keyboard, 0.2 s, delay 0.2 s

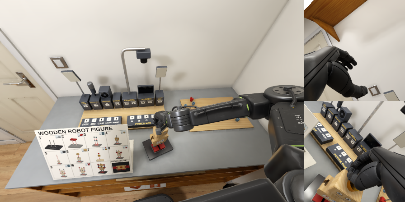R 31 518 303, -11 99 -4, -40 -1 92, 0, tips 18 38 100, 20 50 105, 6 49 104, -9 34 51, -18 34 46. L -440 170 241, 2 59 80, 26 77 -58, 50, tips 13 -8 104, 17 -71 106, 3 -70 105, -11 -71 102, -23 -72 92. Base. Head -12 48. Camera 1600, 0 74 67, 100 0 0

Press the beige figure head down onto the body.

R> d1 w1 z37 thumb 0 2 0 middle -1 1 0 L> d1 w1
